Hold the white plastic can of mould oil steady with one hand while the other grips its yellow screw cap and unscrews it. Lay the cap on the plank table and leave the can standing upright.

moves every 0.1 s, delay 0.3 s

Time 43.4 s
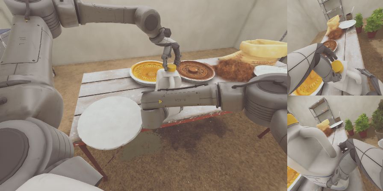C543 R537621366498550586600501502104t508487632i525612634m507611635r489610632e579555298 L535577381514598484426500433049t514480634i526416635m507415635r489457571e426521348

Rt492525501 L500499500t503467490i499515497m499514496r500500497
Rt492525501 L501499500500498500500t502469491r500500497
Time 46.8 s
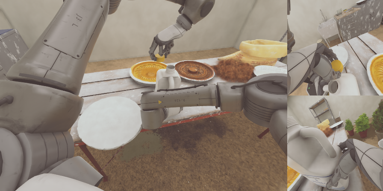C543 R536622366498550587600501502104t508483631i525618633m507613635r490612632e579555299 L516567389492598520591499542040t514476634i526421635m506420635r489454560e474503345

Rt499492495i500508492m499511493r499511493 L462525516500487500500t502472492
R500498496t499491496i500511490m500511492r499510493 L467531514500487501500t502472492
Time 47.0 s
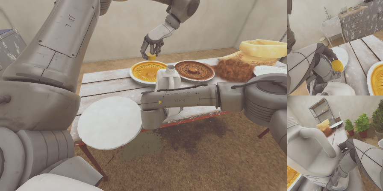C543 R537621366498550587600501502104t508481629i525620632m507615633r490615630e579555299 L506569393489598519586500551040t514476634i526421635m506420635r489454560e468505347

R501496490499500500500t499490495i500510491m500510491r500510492e499491500 L473538511500487501500t501472492
R501494484498500500500t499490492i500509492m500510491r500512490e497485501 L479543508501487500500t501472492
